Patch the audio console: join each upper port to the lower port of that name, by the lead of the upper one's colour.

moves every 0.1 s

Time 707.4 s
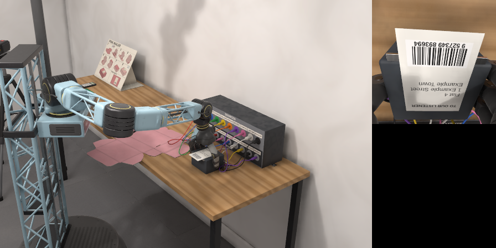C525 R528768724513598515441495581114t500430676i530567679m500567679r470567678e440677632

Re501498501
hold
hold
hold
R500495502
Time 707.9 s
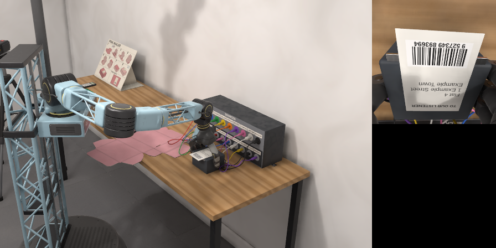C525 R529768724513598516441495581114t500430676i530567679m500567679r470567679e441677632

R502495503
R504494505
R506494506
R508495507
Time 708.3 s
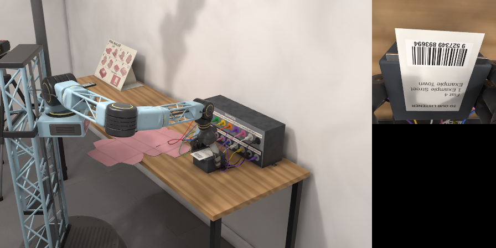C525 R530768726513598516441495581114t500430676i530567679m500567679r470567678e442677634

R509494508
R510494509
R510495509
R509494508
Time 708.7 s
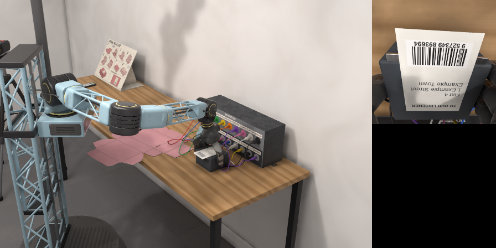C525 R534768728513598516441495581114t500430676i530567679m500567679r470567678e446677637

R509494508
R510494508
R509494507
R507494506
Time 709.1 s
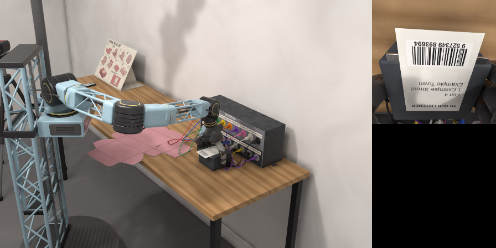C525 R537768731513598516441495581114t500430676i530567679m500567679r470567678e449677640

R505494505
hold
hold
hold
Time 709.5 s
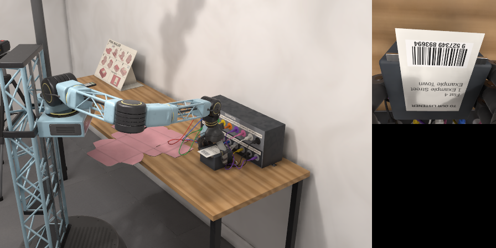C525 R539768732513598516441495581114t500430676i530567679m500567679r470567678e450677641

hold
R500494501
R501494502
R502494503
R504494504
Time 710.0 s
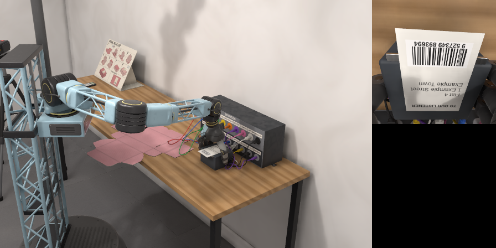C525 R539768733513598516441495581114t500430676i530567679m500567679r470567678e450677641

R505494504e503503503
R506494505e504504504
R506494505e504503504
R506494505e504500504
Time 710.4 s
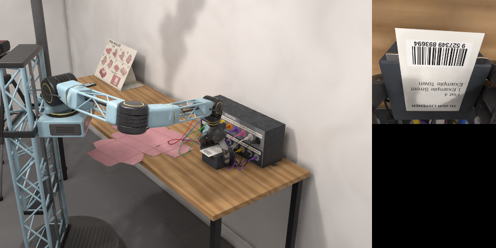C525 R541768734513598515441495581114t500430676i530567679m500567679r470567678e452679643

R504494504t500538498i500479500m500479500r500478500e503498504
R503494503e502496502
Re501497501
hold
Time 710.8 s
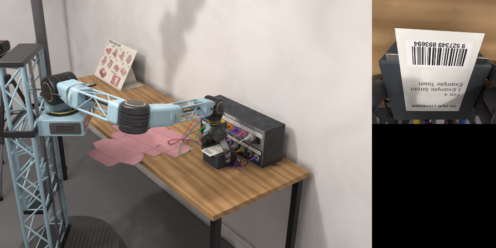C525 R543768735513598515441495581114t500430676i530567678m500567679r470567678e453679644

hold
R499494501
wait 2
R499500501t500537499
Rt500525501i500487501m500487501r500487501
R499499501t500502502i500502501m500503501r500502501
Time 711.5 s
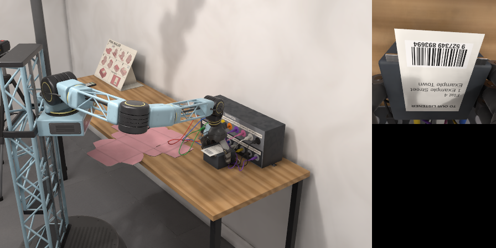C525 R543768735514598516442495581114t500429676i530567678m500567679r470566678e453679644

Rt500493501i500511500m500512500r500513500
Rt500491500i500513499m500513499r500515499
Rt500488499i500512499m500512499r500513499
Rt500488497i500506499m500505499r500505499
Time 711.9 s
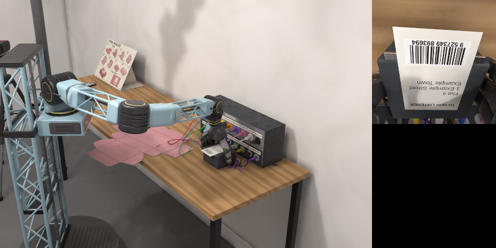C525 R543768735514598516441495581135t500421677i530579678m500579678r470580678e453679644

Rt500493499i500502500
Rt500498500
Rt500501500
hold
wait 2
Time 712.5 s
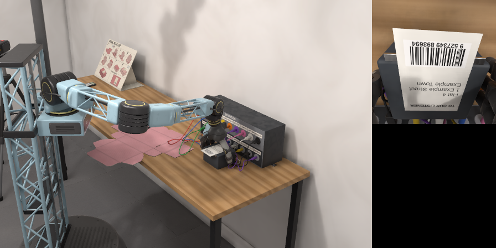C525 R543768735514598516441495581141t500416675i530581678m500581678r470581678e453679644

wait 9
R500499500
R500498499
R499496499
R498492498
R497487498
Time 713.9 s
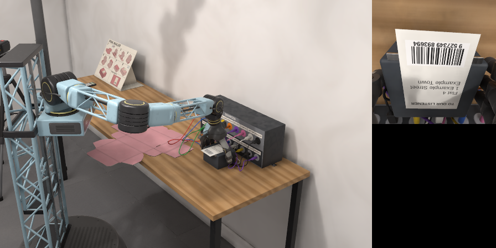C525 R542766735514598516441495581141t500416675i530581678m500581678r470581678e452677644

R496482497e495493495
R495480497t500499500i500501500m500502500r500501500
R493478496t500495500i500505500m500505500r500505500
R491477497501500500500t500492500i500508500m500508500r500508500
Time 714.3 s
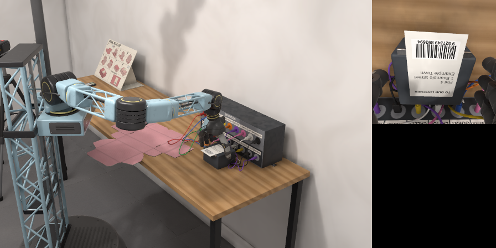C525 R540758733514598515441496581145t500415675i530583678m500583678r470583678e450673641

R487476498502500498500t500493501i500507500m500507500r500507500e487489488
R483476498502500497500t500495500i500504500r500504500e483490485
R477474500502500495500m500502500r500503500e478489482
R473472502503500493500e474489479
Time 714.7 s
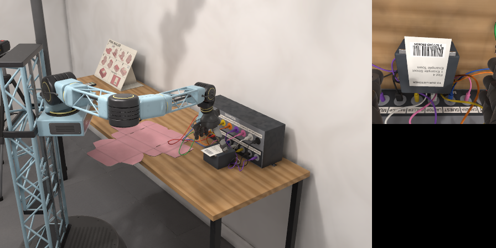C525 R533748733519597518441496581152t500407676i530590678m500590678r470590678e443668636

R469472502503500493500e471488477
R469473502504500493500r500499500e470488478
R472477503504500493500r500499500e472491481
R476480502503500494500e476493485
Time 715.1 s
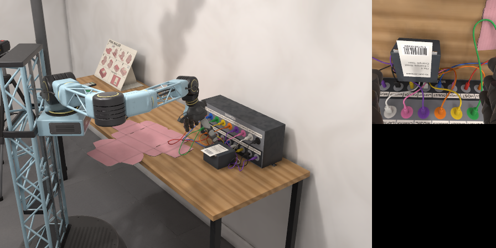C525 R521737734529593522441499581152t500407675i530590678m500591678r470590678e432663627

R483485501502499496500e483496490
R489491501501499498500
R495495501
hold
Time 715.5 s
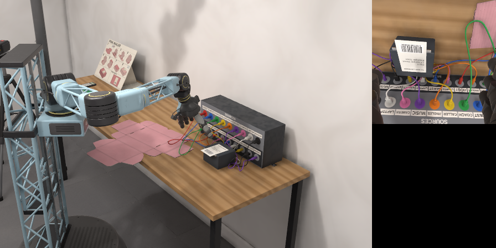C525 R516732734533591524441500581152t500407675i530590678m500591678r470590678e426661624

hold
hold
R498496500
R496491500
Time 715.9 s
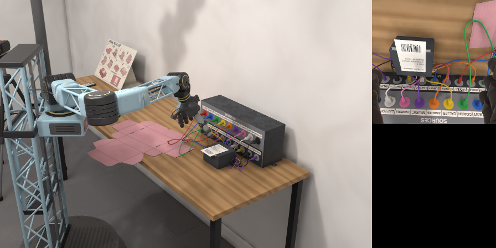C525 R516731734533591524441500581152t500407675i530590678m500591678r470590678e426661624

R493483500e494492498
R490476501e493490497
R487470501
R486466501
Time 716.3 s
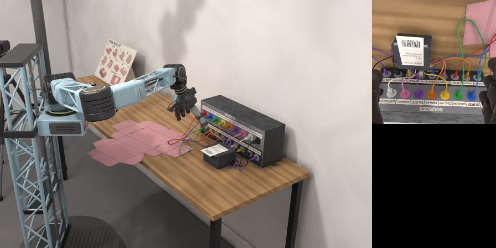C525 R511721734533591524441500581152t500407675i530590678m500591678r470590678e423656623

R486468501e489482498
R488472501e491487499
R492480501
R495486501
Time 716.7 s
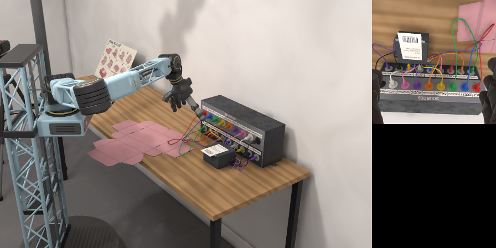C525 R507710735533591524441500581152t500407675i530590678m500591678r470590678e420649623

hold
R499498500
hold
hold
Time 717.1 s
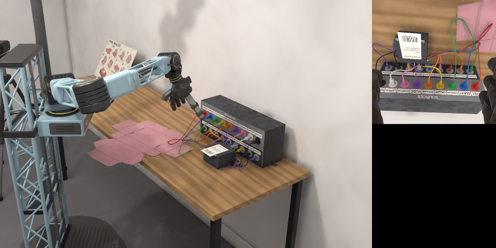C525 R507709735533591524441500581152t500407675i530590678m500591678r470590678e419648623

hold
hold
hold
hold
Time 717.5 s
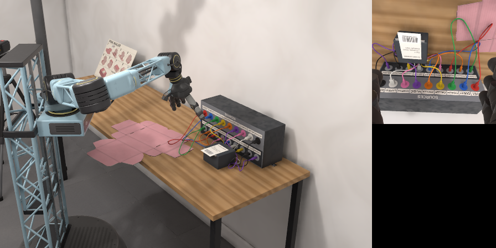C525 R506709735533591524441500581152t500407675i530590678m500591678r470590678e419648623

done
